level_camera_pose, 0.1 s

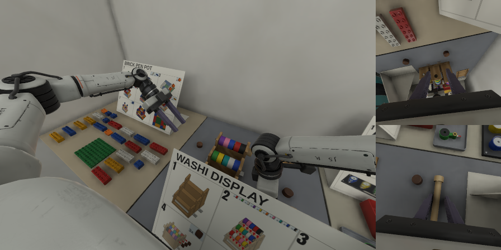R 295 496 169, 33 92 -20, -52 0 -85, 40. L -41 360 439, 63 72 -31, 52 -9 85, 50. Base. Camera 514, 0 63 77, 100 0 0
R574624292533592480448500415040 L490590360563572469552491585050 B500500500

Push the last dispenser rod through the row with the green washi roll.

R574621292532593481448500415040
